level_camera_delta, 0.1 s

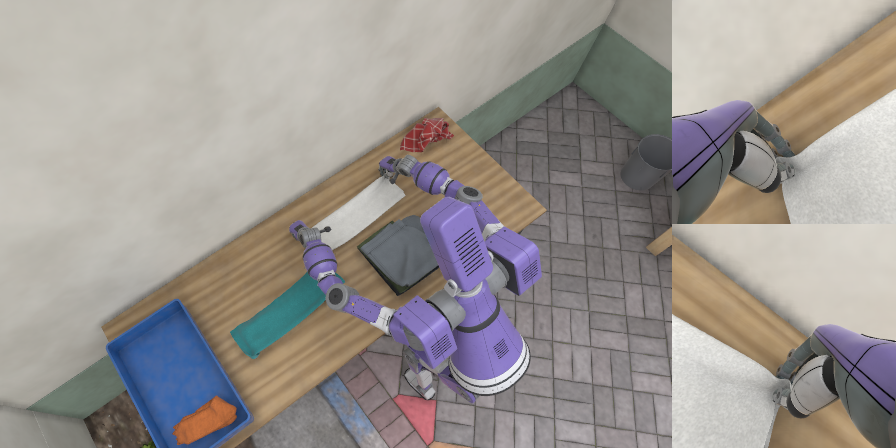R 132 1956 1161, 0 100 0, -62 0 78, 0, tips 16 43 122, 23 59 126, 4 56 125, -13 53 122. L -229 1955 874, 0 100 0, 60 0 -80, 0, tips 17 -45 122, 23 -61 126, 3 -56 125, -12 -54 122. Base. Camera 1983, -4 90 43, 100 5 0

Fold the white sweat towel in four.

R500499502500500500510t498488502i497502499m500505500r500508500 L499499502500500500511t498514502i498499499m501494500r500492500 B500500500
